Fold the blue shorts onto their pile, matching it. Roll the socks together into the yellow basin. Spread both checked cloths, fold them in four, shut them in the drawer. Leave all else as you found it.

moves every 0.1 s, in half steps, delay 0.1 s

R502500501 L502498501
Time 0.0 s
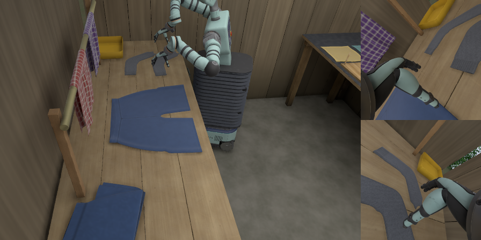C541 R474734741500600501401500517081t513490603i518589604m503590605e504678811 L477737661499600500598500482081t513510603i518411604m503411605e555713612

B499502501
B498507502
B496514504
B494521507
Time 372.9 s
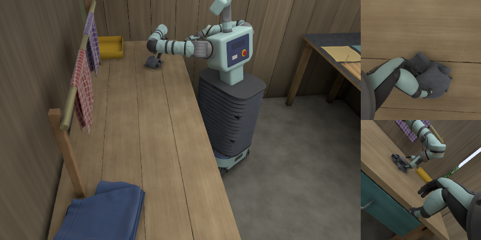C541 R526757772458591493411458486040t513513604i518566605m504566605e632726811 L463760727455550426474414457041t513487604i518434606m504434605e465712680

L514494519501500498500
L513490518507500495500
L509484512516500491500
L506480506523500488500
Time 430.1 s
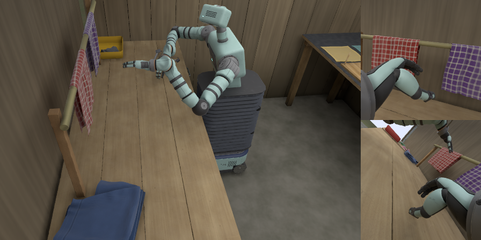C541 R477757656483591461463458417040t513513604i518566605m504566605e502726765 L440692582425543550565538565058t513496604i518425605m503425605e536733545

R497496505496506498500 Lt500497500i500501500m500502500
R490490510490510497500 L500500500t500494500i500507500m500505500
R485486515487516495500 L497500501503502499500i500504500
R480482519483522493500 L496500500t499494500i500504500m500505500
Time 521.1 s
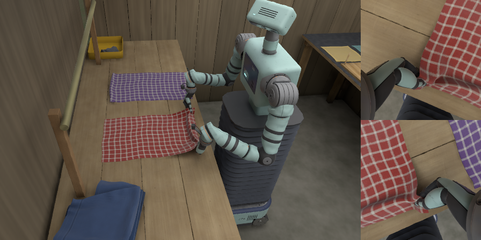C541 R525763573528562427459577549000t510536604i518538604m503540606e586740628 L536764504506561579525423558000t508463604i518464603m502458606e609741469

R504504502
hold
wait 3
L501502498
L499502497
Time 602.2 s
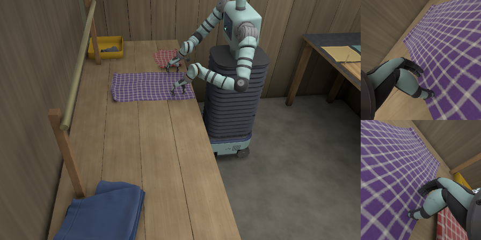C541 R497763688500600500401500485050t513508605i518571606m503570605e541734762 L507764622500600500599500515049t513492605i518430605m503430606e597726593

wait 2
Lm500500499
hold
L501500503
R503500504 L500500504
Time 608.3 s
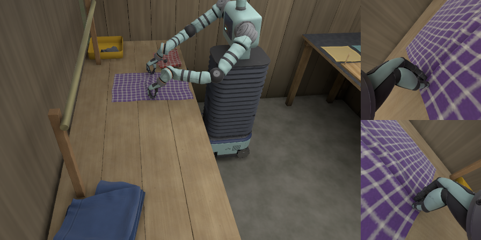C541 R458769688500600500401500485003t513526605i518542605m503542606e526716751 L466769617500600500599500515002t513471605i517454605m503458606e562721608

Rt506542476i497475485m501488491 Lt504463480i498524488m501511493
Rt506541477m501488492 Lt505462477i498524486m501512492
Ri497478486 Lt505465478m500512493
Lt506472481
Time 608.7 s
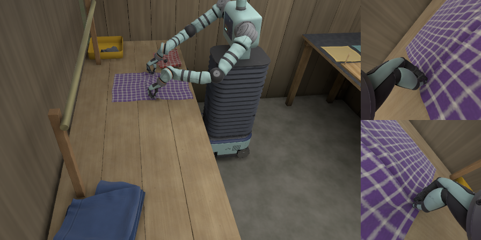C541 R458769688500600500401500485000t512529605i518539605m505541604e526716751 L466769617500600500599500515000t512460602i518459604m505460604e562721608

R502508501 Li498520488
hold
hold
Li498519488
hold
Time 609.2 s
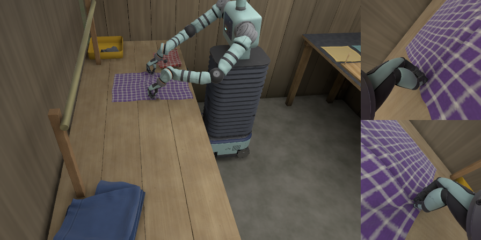C541 R458769688500600500401500485000t510530605i518538604m505543605e526716751 L466770617500600500599500515000t512459602i518461604m504460603e562721608

hold
hold
Rt508538478
hold
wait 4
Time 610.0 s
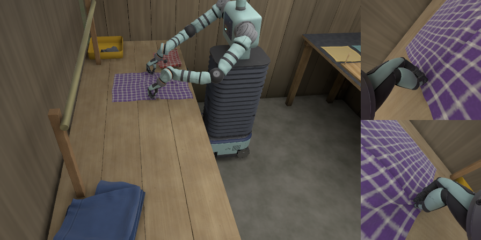C541 R458770688500600500401500485000t509531604i517537604m505544605e526716751 L466770617500600500599500515000t512459602i518461604m504460603e562721608

hold
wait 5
R501498503 L503496499
R501488503 L503488499
R501476503 L500476500
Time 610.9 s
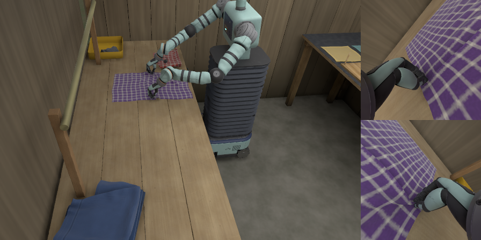C541 R458769688500600500401500485000t509531604i517537604m505544605e526716752 L466769616500600500599500515000t512459602i518461604m504460603e562721607

R502468501 L502466501
R504464502 L504462502
R502464501 L502464501
R502464501 L500464500
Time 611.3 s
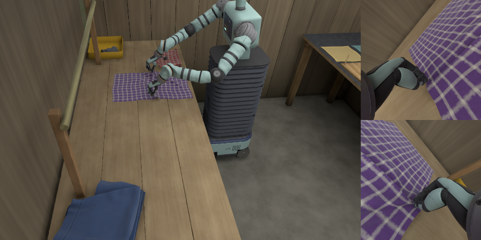C541 R458762688500600500401500485000t509531604i517537604m505544605e524715753 L466762617500600500599500515000t512459602i518461604m504460603e562719606

R501464503e490488506 L502464501t506475484i498518489m500508495
R501466503e490486506 L502464501t503482489i499512493m499505497
R502466501e492488502 L502466501t502489494i500507497m499503499
R502472501 L502472501t501498498i501502500m500500501
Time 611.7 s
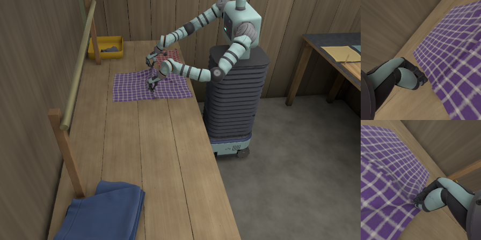C541 R458754688500600500401500485000t509531604i517537604m505544605e523713754 L466754616500600500599500515000t511459601i517460604m502460603e561717604

R502480501 L502480501t500505501i501497502m500497502
R502490501 L502490501
hold
Lm500499501
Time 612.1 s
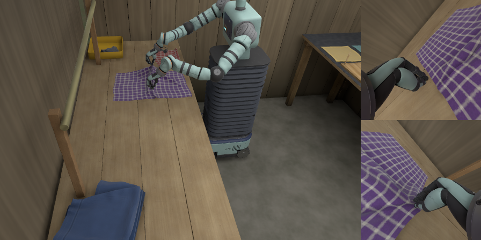C541 R458751688500600500401500485000t509531604i517537604m505544605e522712754 L466751616500600500599500515000t511462602i519457606m502458605e561716603

Li500501500
Lt500501500
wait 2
R502502501 L501504503t500505501i500496501m500496500
R502506501 L502508505t500514502i500487502m499488501
R502510501 L501514507t500519501i500485500m500483500
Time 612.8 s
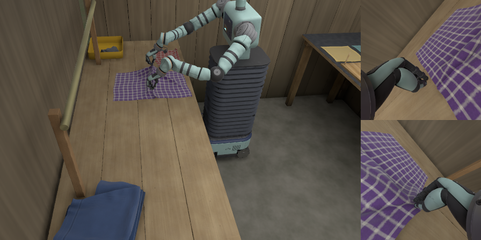C541 R458752688500600500401500485000t509531604i517537604m505544605e522712754 L466752617500600500599500515002t511468603i519453607m502453606e561717604

R502512501 L501520507t501515501i500483500m501486500
R502512501 L502522508i499490499m501491500
R502512501 L502522508m501496500
R503514504 L501522510
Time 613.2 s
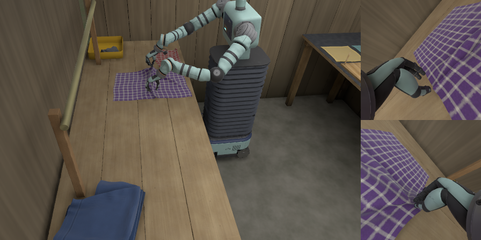C541 R458754688500600500401500485000t509531604i517537604m505544605e523713754 L466757618500600500599500515031t512483604i519438606m503439606e561718605

R503514504 L501524510
R502514501 L501522507t501500500i499500499
R502512501 L501520507
R502510501 L501518507t501500501
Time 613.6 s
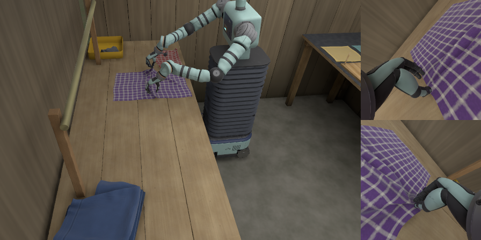C541 R458757688500600500401500485000t509531604i517537604m505544605e523714754 L466762620500600500599500515032t512483604i518438605m503439606e561720607

R502508501 L502514505
L503510504
L502510501
L502514501
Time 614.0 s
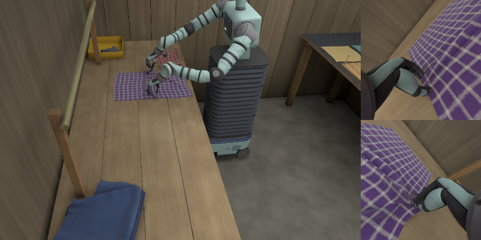C541 R458759688500600500401500485000t509531604i517537604m505544605e524714754 L466765620500600500599500515032t513483605i518438605m503439606e561721608

L501518503
L501520503
L502520501
L502516501
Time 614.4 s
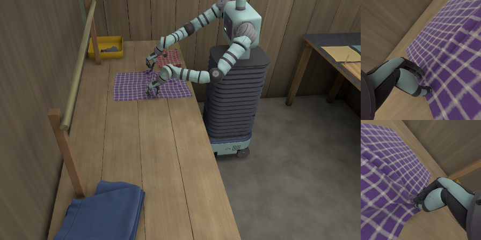C541 R458759688500600500401500485000t509531604i517537604m505544605e524714754 L466769621500600500599500515032t513483605i518438605m503439606e562722609

L502510501
L504510502m500499500
hold
hold
Lt501499500m501499501
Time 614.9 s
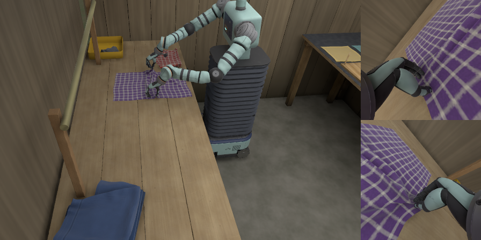C541 R458758688500600500401500485000t509531604i517537604m505544605e524714754 L466769621500600500599500515032t512483605i517438605m504439605e561722610

hold
hold
R498500499 Lm500498501
Li501500501
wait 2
Lt501499499m500498501
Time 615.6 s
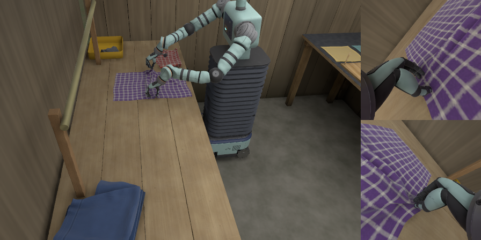C541 R458758688500600500401500485000t509531604i517537604m505544605e524714753 L466769621499600500599501515032t512483605i518438606m504439605e561722610

Lt500494500i500506500m500504501
Lt500495500m500504500
Li500507500m500505500
Lt500495500i500507500m500505500
Li500502499m500505500
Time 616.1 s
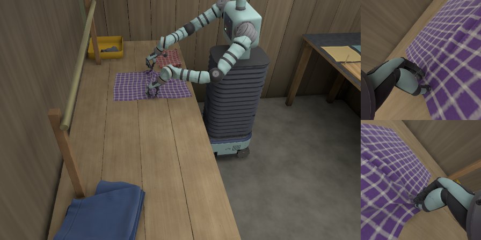C541 R458758688500600500401500485000t509531604i517537604m505544605e524714753 L466769621499600500599501515024t513479605i518442606m504443605e561722610

Lt500495500i500501499m500505500
Lt500495500m500505500
Lt500495500m500505500
Lt500499500m500505500
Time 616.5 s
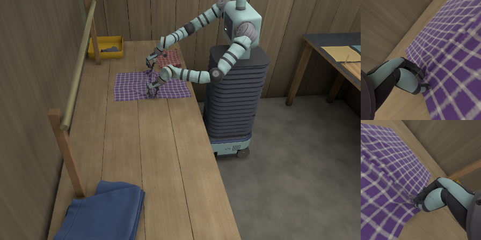C541 R458758688500600500401500485000t509531604i517537604m505544605e524714753 L466769621500600500599500515016t513476605i518444605m504449605e561722610

Lm500505500
Lm500505500
Lm500505500
Lm500505500
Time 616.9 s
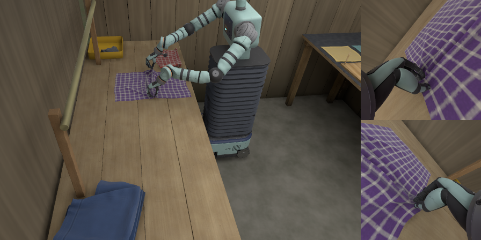C541 R458758688500600500401500485000t509531604i517537604m505544605e524714753 L466769621500600500599500514014t513476605i518444605m504454605e561722610

Lm500505500
Lm500505500
Lm500505500
Lt501484495i500508498m500503498
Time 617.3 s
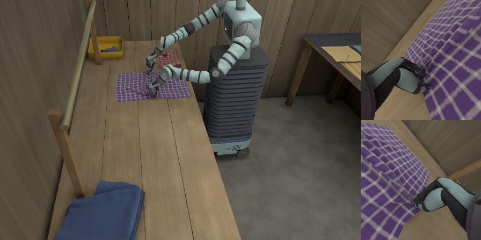C541 R458758688500600500401500485000t509531604i517537604m505544605e524714753 L466769621500600500599500514011t513476605i518444605m504460605e561722610

Lt503471488i499517494m501507495
Lt505463480i499523490m501509493
Lt504468482i499517492
Lm501511494
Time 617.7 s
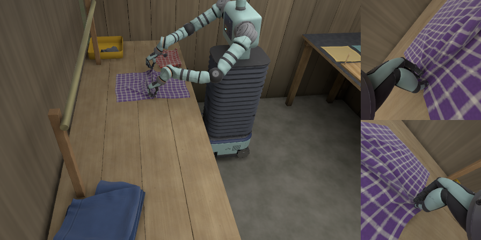C541 R458758688500600500401500485000t509531604i517537604m505544605e524714753 L466769621500600500599500514000t514467603i517453603m503461604e561722610

hold
Lt503469482i497517492m501512494
Li497517492
Lt502468481m501512493
R502500501 Li497518491m501512493
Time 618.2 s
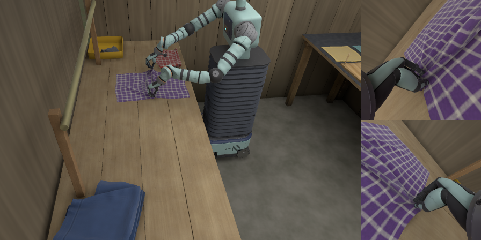C541 R458758688500600500401500485000t509531604i517537604m505544605e524714753 L466769621500600500599500515000t516466603i518453603m504462604e561722610

hold
hold
Lt502468481m501512493
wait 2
Li497519491
hold
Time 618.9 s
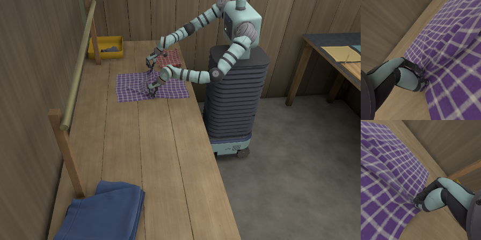C541 R458758688500600500401500485000t509531604i517537604m505544605e524714753 L466769621500600500599500514000t516466603i519453604m504463604e561722610

hold
Lt502467480
Li498519490
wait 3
Li500520490
hold
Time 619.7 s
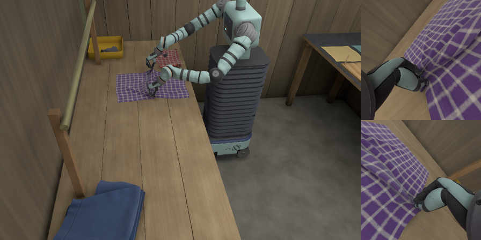C541 R458758688500600500401500485000t509531604i517537604m505544605e524714753 L466769621500600500599500514000t516466603i517453604m504463604e561722610

R500498500 L503504499
R500496500 L504498497
R502492501 L504486497
R502488501 L503474499e498488487
R502486501 L503464499
